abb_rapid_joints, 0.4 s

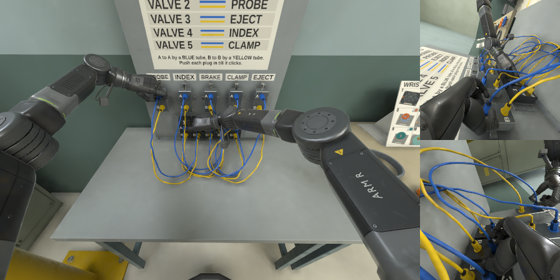R joints 98 5 -127 49 5 22 61, 697 56 105, 59 19 -79, -4 98 20, 13, tips 17 27 107, 18 68 108, 7 43 73, -10 41 63, -21 39 58. L joints 98 31 -83 37 136 -69 -106, 706 217 266, 55 -23 -80, 11 97 -21, 14, tips 17 -26 107, 17 -68 108, 7 -44 74, -10 -41 63, -22 -39 57. Torso joints 266. Base. Head 0 38. Camera 114 2 563, 75 0 -66, 0 -100 0
T_ROB_R: MoveAbsJ [98.1,5.2,-126.6,48.7,5.0,21.8,60.8], vmax, fine, tool0;
T_ROB_R: g_MoveTo 12.9;
T_ROB_R: Set_thumb [17.2,27.4,107.1];
T_ROB_R: Set_index [17.6,67.7,107.6];
T_ROB_R: Set_middle [6.7,42.8,73.3];
T_ROB_R: Set_ring [-10.3,41.0,62.7];
T_ROB_R: Set_little [-21.5,38.9,58.2];
T_ROB_L: MoveAbsJ [98.0,30.6,-82.5,36.6,135.9,-68.7,-105.6], vmax, fine, tool0;
T_ROB_L: g_MoveTo 14.4;
T_ROB_L: Set_thumb [17.1,-26.3,107.2];
T_ROB_L: Set_index [17.3,-67.8,108.0];
T_ROB_L: Set_middle [6.5,-43.6,73.5];
T_ROB_L: Set_ring [-9.9,-40.8,63.2];
T_ROB_L: Set_little [-21.7,-39.2,56.5];
Set_torso [265.6];
Set_base [0.0,0.0,0.0];
Set_head [0.1,37.6];

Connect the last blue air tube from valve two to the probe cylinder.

T_ROB_R: MoveAbsJ [108.8,13.9,-128.1,74.7,5.4,9.2,63.3], vmax, fine, tool0;
T_ROB_R: g_MoveTo 13.2;
T_ROB_R: Set_thumb [16.7,26.5,105.9];
T_ROB_R: Set_index [16.9,66.5,107.8];
T_ROB_R: Set_middle [6.7,42.9,73.8];
T_ROB_R: Set_ring [-10.2,40.8,65.7];
T_ROB_R: Set_little [-21.4,38.9,59.7];
T_ROB_L: MoveAbsJ [100.5,46.5,-85.4,64.5,135.1,-60.6,-95.4], vmax, fine, tool0;
T_ROB_L: g_MoveTo 13.1;
T_ROB_L: Set_thumb [17.1,-27.3,106.2];
T_ROB_L: Set_index [16.9,-67.7,108.3];
T_ROB_L: Set_middle [6.5,-44.0,74.2];
T_ROB_L: Set_ring [-9.9,-39.9,65.6];
T_ROB_L: Set_little [-21.7,-39.2,59.3];
Set_base [-0.8,-0.1,0.1];
